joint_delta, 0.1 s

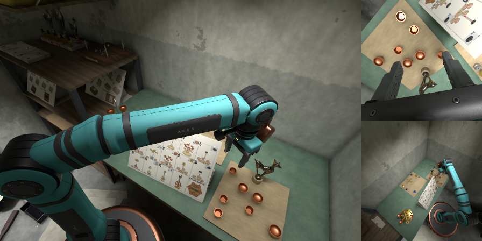R joints 62 -4 91 1 94 -14, 321 -479 312, 1 0 -100, 74 68 1, 62. Camera -76 -372 805, 72 16 -67, 24 -97 2

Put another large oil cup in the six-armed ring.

R552543458495497448500
